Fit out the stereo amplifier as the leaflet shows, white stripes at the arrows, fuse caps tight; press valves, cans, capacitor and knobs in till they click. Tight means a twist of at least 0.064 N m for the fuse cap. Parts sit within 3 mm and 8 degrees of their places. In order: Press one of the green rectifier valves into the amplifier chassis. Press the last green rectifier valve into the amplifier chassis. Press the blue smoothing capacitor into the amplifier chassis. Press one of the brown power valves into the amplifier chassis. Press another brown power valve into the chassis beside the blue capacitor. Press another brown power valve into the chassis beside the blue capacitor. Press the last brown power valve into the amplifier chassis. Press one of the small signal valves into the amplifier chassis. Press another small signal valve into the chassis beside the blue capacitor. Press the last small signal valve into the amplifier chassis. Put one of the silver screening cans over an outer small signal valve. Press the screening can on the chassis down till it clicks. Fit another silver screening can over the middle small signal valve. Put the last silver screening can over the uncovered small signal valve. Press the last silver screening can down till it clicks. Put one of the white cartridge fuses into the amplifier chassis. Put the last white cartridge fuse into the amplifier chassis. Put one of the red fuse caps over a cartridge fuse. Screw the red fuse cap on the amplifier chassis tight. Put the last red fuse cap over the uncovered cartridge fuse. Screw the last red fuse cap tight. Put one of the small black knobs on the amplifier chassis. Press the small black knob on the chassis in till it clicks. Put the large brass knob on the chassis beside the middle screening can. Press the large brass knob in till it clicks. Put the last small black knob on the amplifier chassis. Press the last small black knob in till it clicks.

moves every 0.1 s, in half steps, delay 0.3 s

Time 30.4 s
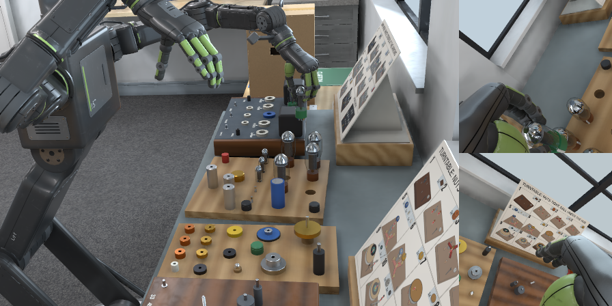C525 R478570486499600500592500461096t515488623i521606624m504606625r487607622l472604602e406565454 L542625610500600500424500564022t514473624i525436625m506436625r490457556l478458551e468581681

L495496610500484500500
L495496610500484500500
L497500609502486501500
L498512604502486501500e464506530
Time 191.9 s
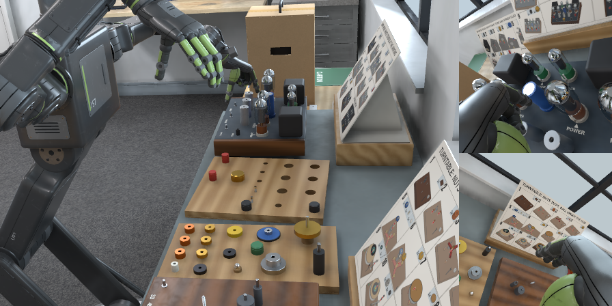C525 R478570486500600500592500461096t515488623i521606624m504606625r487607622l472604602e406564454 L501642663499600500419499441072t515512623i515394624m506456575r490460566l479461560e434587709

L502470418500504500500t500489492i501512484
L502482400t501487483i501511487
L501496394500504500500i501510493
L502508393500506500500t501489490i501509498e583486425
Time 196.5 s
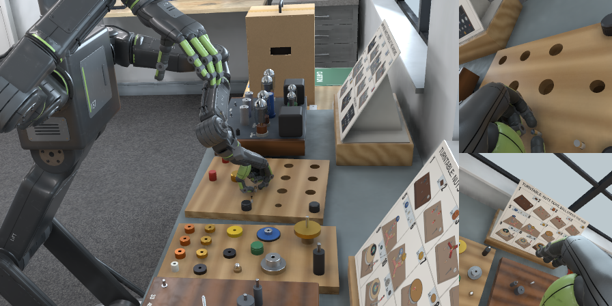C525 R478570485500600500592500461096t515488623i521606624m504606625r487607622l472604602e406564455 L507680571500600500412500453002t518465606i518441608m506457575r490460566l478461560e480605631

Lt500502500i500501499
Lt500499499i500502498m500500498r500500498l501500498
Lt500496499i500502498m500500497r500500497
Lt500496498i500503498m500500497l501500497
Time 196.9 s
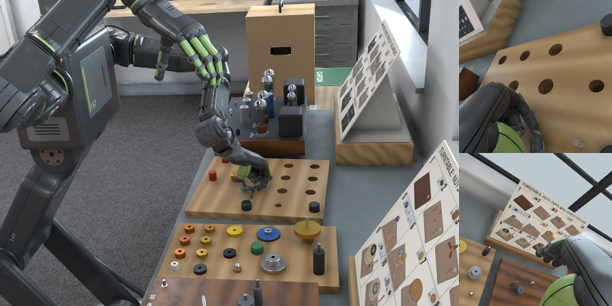C525 R478570485500600500592500461096t515488623i521606624m504606625r487607622l472604602e406564455 L506680570500600500412500453000t518465606i519445608m506457575r490460566l478461560e480605631

Lm500500497r500500497l501500497
Li501503499m500500497r500500497
Lm500500497r500500497l500500498
Li501504499m500500497r500500497l500500498
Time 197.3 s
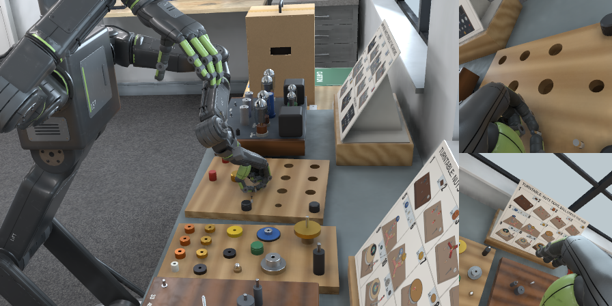C525 R478570485500600500592500461096t515488623i521606624m504606625r487607622l472604602e406564455 L506680570500600500412500453000t517464606i519446607m506456572r490460564l479461557e480605631

Lm500500497l500499498
Lt500497499m500500497r500499498
hold
Lt501497499m500499498r500499498l500499499
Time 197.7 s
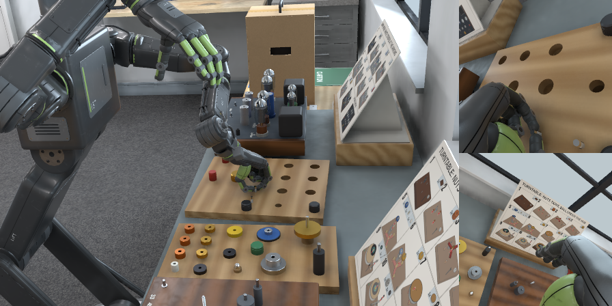C525 R478570485500600500592500461096t515488623i521606624m504606625r487607622l472604602e406564455 L506680570500600500412500453000t517464605i520447607m506456568r490460561l479461555e480605631

hold
hold
L499494502r500499499l500499499
L498488503
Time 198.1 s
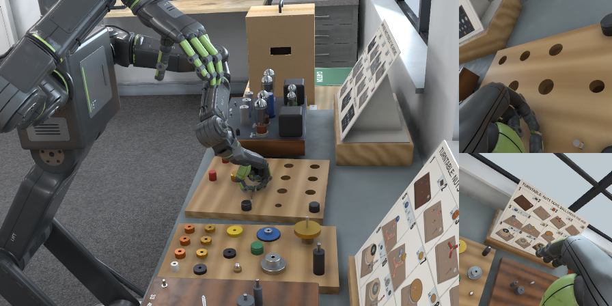C525 R478570485500600500592500461096t515488623i521606624m504606625r487607622l472604602e406564455 L506680570500600500412500453000t517464606i520447608m506456565r490459559l479460553e480605631

L498474503
L498454503
L499432507e507460508
L499414514e508446516
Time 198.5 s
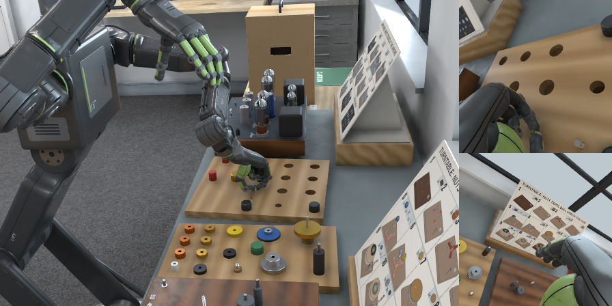C525 R478571485500600500592500461096t515488623i521606624m504606625r487607622l472604602e406564455 L506678571500600500412500453000t518464606i520447608m506455564r490458557l478459552e481604631

L499414537499498502500
L499432573496496505500
L501450597494496505500
L500458604494496505500e485474607
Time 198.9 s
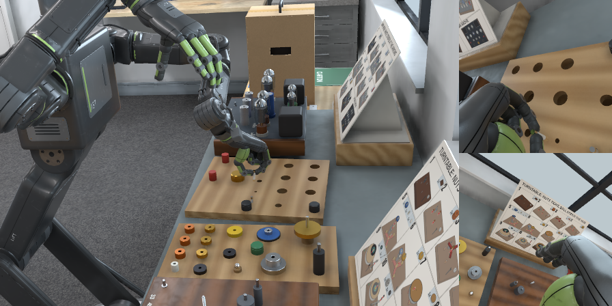C525 R478571485500600500592500461096t515488623i521606624m504606625r487607622l472604602e406565455 L506663572500600500412499453000t518464606i520447608m506455564r490458557l478459552e482594637

L500460604494496505500i500504497e474472602
L500460601495496504500e466476603
L499460603496494505500e458482599
L499460603495494506500e450482598
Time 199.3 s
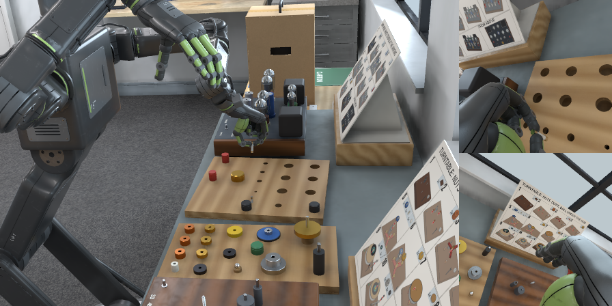C525 R478570486500600500592500461096t515488623i521606624m504606625r487607622l472604602e406564455 L506652592496600495413494450000t518464606i520447608m506455564r490458557l478459552e478588660

L500462604494496505500e440486597
L500462604494496505500e434488588
L500462604495494506500e432488579
L500466604495494506500
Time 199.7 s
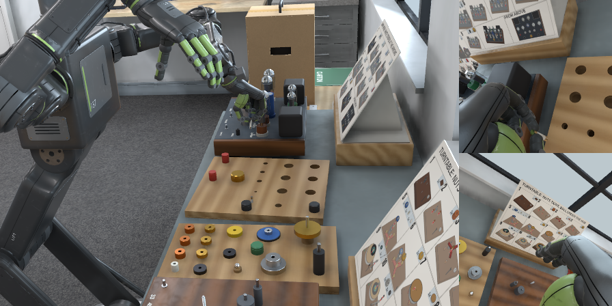C525 R478570485500600500592500461096t515488623i521606624m504606625r487607622l472604602e406564455 L506645611493599491415490448000t518464606i519447607m506455564r490458557l478459552e471585677

L501476607494496505500
L501494607494496505500
L501504607494494505500
L499506608495494506500
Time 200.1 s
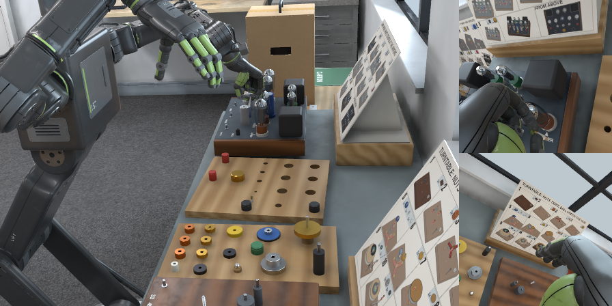C525 R478570486500600500592500461096t515488623i521606624m504606625r487607622l472604602e406565455 L507637634490598486418484445000t518464606i519447607m506455564r490458557l478459552e455583695

L499506608496494505500
L501506607495494504500e435504528
L499508608494494505500
L501508607494494505500
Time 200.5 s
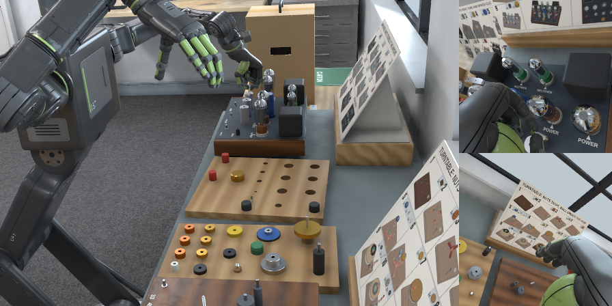C525 R478570486500600500592500461096t515488623i521606624m504606625r487607622l472604602e406565455 L506637657486597480421477443000t518464606i519447607m506455564r490458557l478459552e438587707

L499510606494496505500
L501506607495496504500
L501506607495494504500
L501508607494494505500
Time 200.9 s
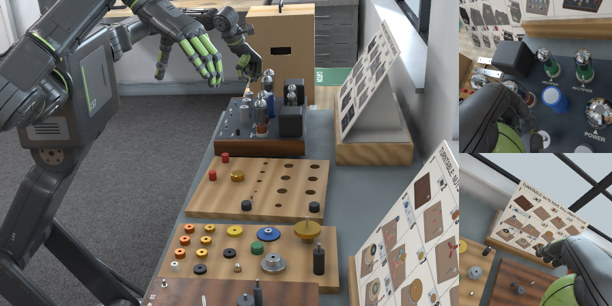C525 R478570486500600499592500461096t515488623i521606624m504606625r487607622l472604602e406564455 L506639681484595475424472441000t518464606i519447607m506455564r490458557l478459552e426588712

L500524601494494505500
L499550583496496505500
L500564566498498503500
L499564547499498502500
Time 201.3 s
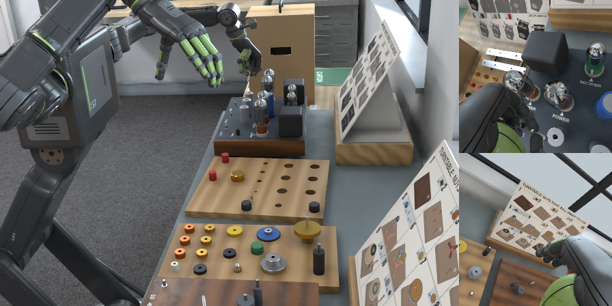C525 R478570486500600500592500461096t515488623i521606624m504606625r487607622l472604602e406564455 L507641704481593469428466440000t518464606i519447607m506455564r490458557l478459552e421589713

L500548530
L498532516500498500500
L497516508
hold
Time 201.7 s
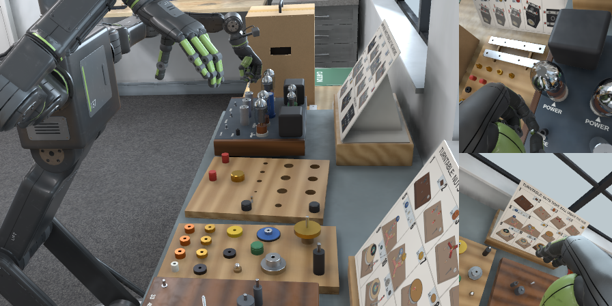C525 R478570486500600499592500461096t515488623i521606624m504606625r487607622l472604602e406564455 L506654720479592466430462440000t518464606i519447607m506455564r490458557l478459552e423590713

L498498499501500498500
hold
hold
hold
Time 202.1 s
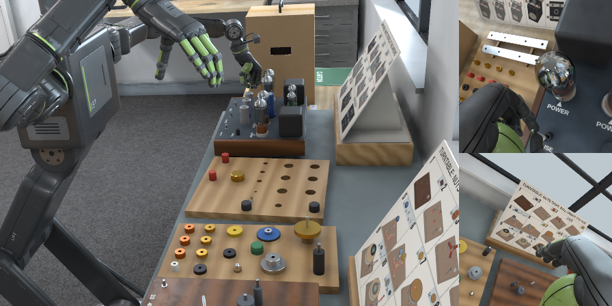C525 R478570486500600499592500461096t515488623i521606624m504606625r487607622l472604602e406564455 L506659722479591465431461439000t518464606i519447607m506455564r490458557l478459552e425591713

hold
L496496495
hold
L498496496
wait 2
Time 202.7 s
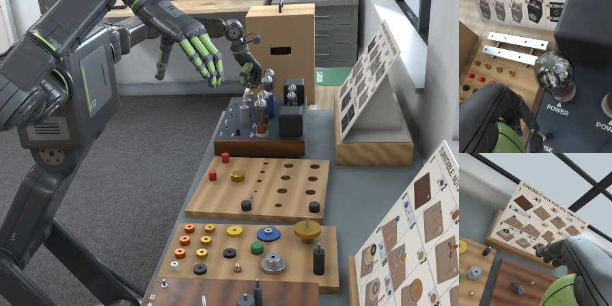C525 R478570486500600499592500461096t515488623i521606624m504606625r487607622l472604602e406564455 L506659722480592466430462439000t518464606i519447607m506455564r490458557l478459552e424591713

L497500500
L496504502
L494504501
hold
hold
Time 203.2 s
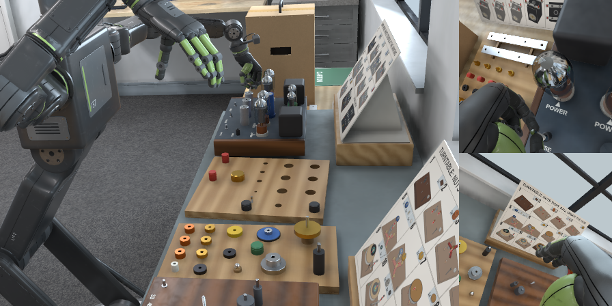C525 R478570486500600499592500461096t515488623i521606624m504606625r487607622l472604602e406564455 L506659722480592466431462439000t518464606i519447607m506455564r490458557l478459552e424591713

hold
L498498499498500499500
L500500500
L499502502
L499502502
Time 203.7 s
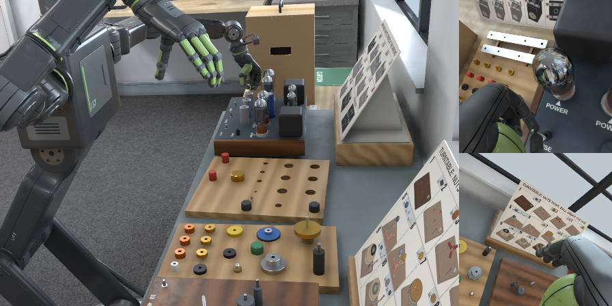C525 R478570486500600499592500461096t515488623i521606624m504606625r487607622l472604602e406564455 L506660722480592465430462439000t518464606i519447607m506455564r490458557l478459552e424591713

L499500502
L500500500
L500500500503500500500
L500498500508500496500
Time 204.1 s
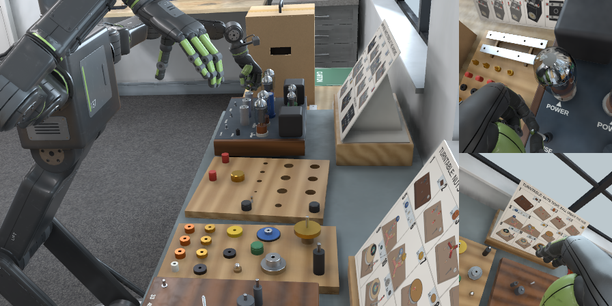C525 R478570486500600499592500461096t515488623i521606624m504606625r487607622l472604602e406564455 L507661723480592465430462439000t518464606i519447607m506455564r490458557l478459552e425591713

L497498498515500491500
L494496495522500484500
L492496491528500481500
L492498491529500479500
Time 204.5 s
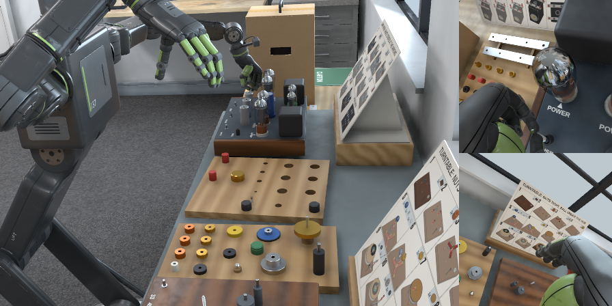C525 R478570486500600499592500461096t515488623i521606624m504606625r487607622l472604602e406564455 L507661723482593469430465438000t518465606i519447607m506455564r490458557l478459552e425591713

L493500489529500479500
L493500489528500481500
L495502491523500483500
L495504494517500488500
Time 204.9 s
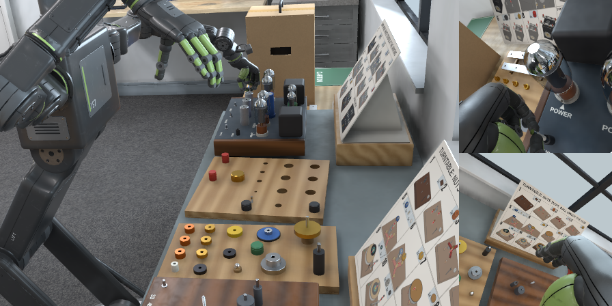C525 R478570486500600499592500461096t515488623i521606624m504606625r487607622l472604602e406564455 L506661722495599488426488433000t518465606i519448607m506455564r490458557l478459552e417591714

L496506495511500493500
L498506499
L498504499t500497500
L498504499
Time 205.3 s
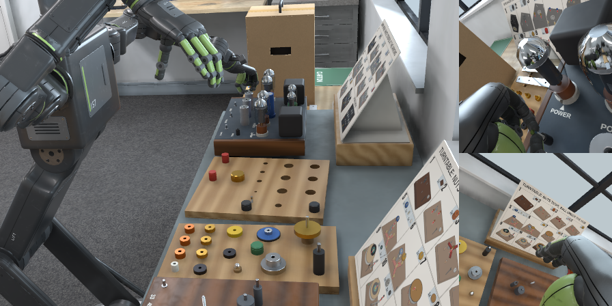C525 R478570486500600499592500461096t515488623i521606624m504606625r487607622l472604602e406564455 L506663721505600504426507433000t518465606i519448607m506455564r490458557l478459552e413590715

hold
L498500499
L498498499
hold
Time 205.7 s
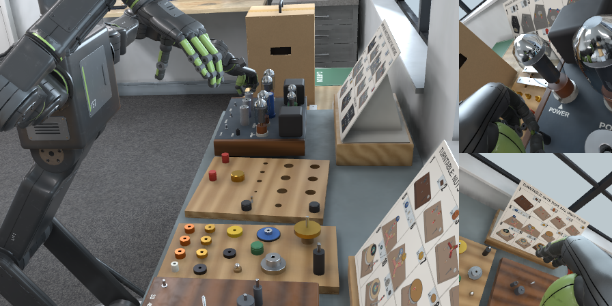C525 R478570486500600499592500461096t515488623i521606624m504606625r487607622l472604602e406564455 L506664721506600505426508433000t517465606i519448607m506455564r490458557l478459552e414590715

hold
Lt500498500i500502499
Lt500500499i500501500
Lt500502500i500498500
Lt500505500i499496499
Lt500508501i499490499m500500502r500500502l500500501
Lt500505500i499491500m500502504l501502503
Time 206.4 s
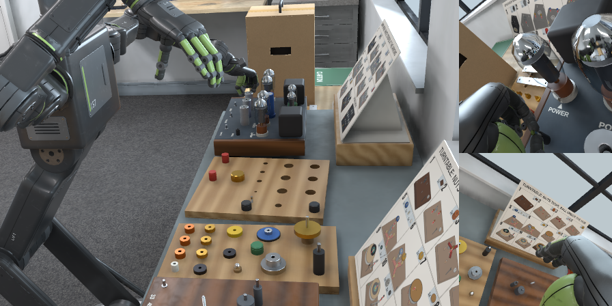C525 R478570486500600499592500461096t515488623i521606624m504606625r487607622l472604602e406564455 L506664721506600505426508433000t517465606i519447608m506455564r490458557l478459552e414590715

Lt501500500i499494501m500502505r500501506l500501503
Lt500498500m500500506r500501504l501502504
L498494499t500498500m500499506r500500504l501502503
L498488499r500500502l501501503
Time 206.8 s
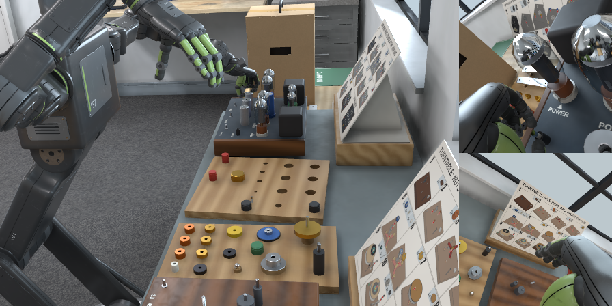C525 R478570486500600499592500461096t515488623i521606624m504606625r487607622l472604602e406564455 L506664721506600505426508433010t517472607i518438607m506457567r490458559l479460554e414590715

L498474499r500500502l500500502
L498456499r500500502
L497436488500502500500l500500501
L496424472500504500500r500501501l500500501
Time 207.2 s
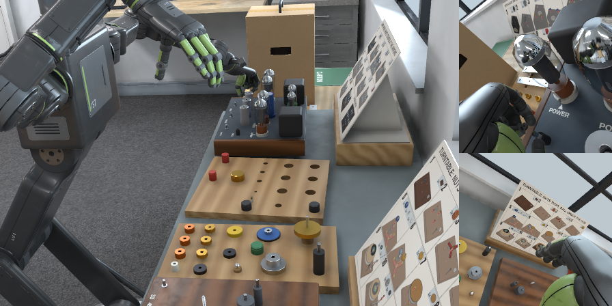C525 R478570486500600499592500461096t515488623i521606624m504606625r487607622l472604602e406564455 L506663721506600505426508433009t517470607i518436608m506456573r490459564l479462557e413590715

L496430444500508500500
L496454414499512502500
L495474395500514503500
L496480391500514503500
